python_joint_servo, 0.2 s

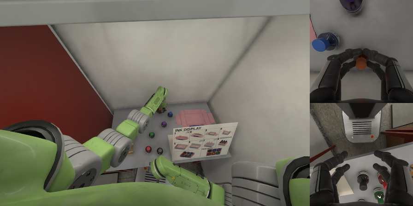R joints -75 -47 37 104 142 115 127, 132 -13 76, 0 0 -100, 1 100 0, 60, tips 18 -38 147, 18 37 147, -18 37 147, -18 -38 147. L joints -19 31 19 30 151 96 91, 583 23 61, -1 0 -100, -19 98 0, 0, tips 18 10 143, 18 -6 141, -18 -19 146, -18 20 146. Torso joints 842. Base. Camera 104 8 877, 56 8 -82, 13 -99 0
right.servo_j([-1.306, -0.818, 0.646, 1.816, 2.472, 2.013, 2.217])
right.gripper.move(0.060)
right.move_thumb(0.018, -0.038, 0.147)
right.move_index(0.018, 0.037, 0.147)
right.move_middle(-0.018, 0.037, 0.147)
right.move_ring(-0.018, -0.038, 0.147)
left.servo_j([-0.334, 0.538, 0.332, 0.524, 2.637, 1.675, 1.587])
left.gripper.move(0.000)
left.move_thumb(0.018, 0.010, 0.143)
left.move_index(0.018, -0.006, 0.141)
left.move_middle(-0.018, -0.019, 0.146)
left.move_ring(-0.018, 0.020, 0.146)
torso.move(0.842)
base.move(0.000, 0.000, 0.000)

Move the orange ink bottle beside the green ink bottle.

right.servo_j([-1.307, -0.818, 0.646, 1.816, 2.472, 2.012, 2.218])
right.move_index(0.018, 0.038, 0.147)
right.move_middle(-0.018, 0.038, 0.147)
left.servo_j([-0.333, 0.497, 0.396, 0.554, 2.606, 1.743, 1.556])
left.move_middle(-0.018, -0.003, 0.140)
left.move_ring(-0.018, 0.004, 0.141)
